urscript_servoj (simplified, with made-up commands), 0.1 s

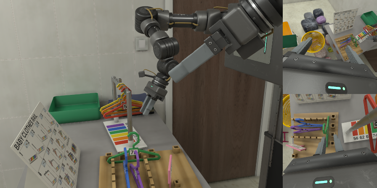R joints 96 19 -118 122 -67 -40 6, 513 -141 1068, 52 5 -85, 10 -100 0, 26. L joints 95 70 -60 88 -77 17 -103, 592 451 1379, 59 -49 -64, -64 -77 0, 110. Torso joints 916. Base. Camera 784 865 1472, -24 -92 -30, -97 26 -3
right: servoj([1.6810, 0.3236, -2.0651, 2.1345, -1.1778, -0.6928, 0.1087])
right: rq_move(196)
left: servoj([1.6658, 1.2139, -1.0502, 1.5396, -1.3398, 0.2916, -1.7999])
left: rq_move(0)
set_torso([0.916])
set_base([0.000, 0.000, 0.0000])

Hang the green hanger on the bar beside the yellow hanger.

right: servoj([1.6199, 0.1707, -2.0887, 1.9994, -1.2663, -0.6976, 0.3422])
set_base([0.000, 0.000, 0.0001])
